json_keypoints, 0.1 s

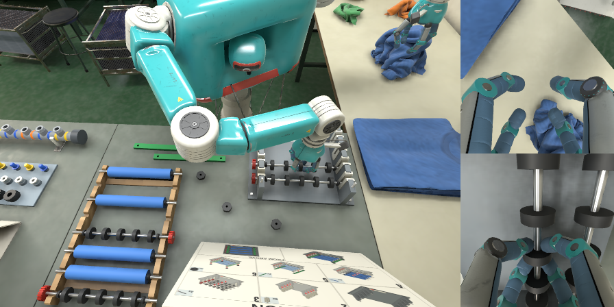R 428 -7 813, -1 -2 -100, 24 -97 2, 15, tips 0 -14 123, 14 0 123, 0 14 123, -14 0 123. L 304 441 1001, 1 0 -100, -54 -84 0, 42, tips 0 27 123, 27 0 123, 0 -28 123, -27 0 123. Base. Camera 662 -346 1417, -51 24 -83, 46 89 -3
{"right": {"points": [429.0, -3.9, 933.3, 423.9, 10.2, 812.9, 432.2, -23.5, 813.6], "thumb": [0.0, -14.3, 123.0], "index": [14.4, 0.0, 123.0], "middle": [0.0, 13.9, 122.8], "ring": [-13.7, 0.0, 123.2]}, "left": {"points": [303.2, 440.9, 1120.5, 287.7, 414.8, 1000.4, 321.1, 466.5, 1000.6], "thumb": [0.0, 27.4, 122.8], "index": [26.8, 0.0, 122.9], "middle": [0.0, -27.6, 122.5], "ring": [-27.0, 0.0, 122.8]}, "base": [0.0, 0.0, 0.000]}

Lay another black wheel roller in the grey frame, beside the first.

{"right": {"points": [428.8, -3.4, 947.9, 423.0, 12.9, 827.5, 432.5, -25.5, 828.3], "thumb": [0.0, -17.3, 122.0], "index": [16.5, 0.0, 122.6], "middle": [0.0, 16.9, 121.8], "ring": [-16.7, 0.0, 122.2]}, "left": {"points": [303.3, 440.8, 1120.5, 287.8, 414.8, 1000.3, 321.2, 466.5, 1000.6], "index": [27.1, 0.0, 123.0], "middle": [0.0, -27.4, 122.3], "ring": [-27.1, 0.0, 122.8]}}
